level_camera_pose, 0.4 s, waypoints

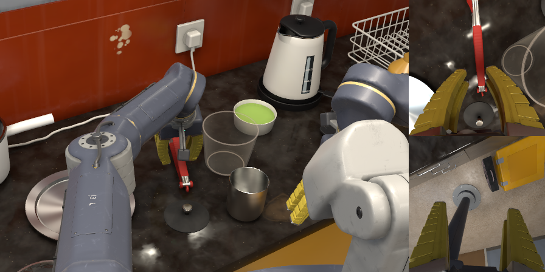R 284 772 815, 0 100 0, 99 0 13, 110. L 25 991 1218, 2 96 28, 97 -9 22, 39. Camera 1047, 5 61 79, 100 -9 0
R571693454500600500599500513110 L506748555502596528597491522039

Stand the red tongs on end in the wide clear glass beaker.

L508757557503596528597490522035
